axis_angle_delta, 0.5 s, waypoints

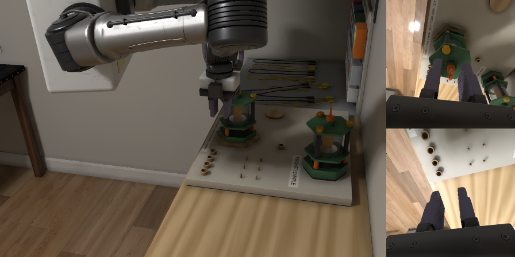R 343 -96 215, 0 0 -100, 95 -31 0, 25. L 392 141 265, 0 0 -100, 99 -11 0, 29. Base. Camera 339 -1117 728, -6 87 -48, 100 4 -6

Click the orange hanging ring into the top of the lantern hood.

right position: 0.0 0.0 0.0
left position: -1.0 9.7 -0.8; rotation: 0.02 0.03 1.00 12.6; gripper: 6.0
base: 0.0 0.0 0.0
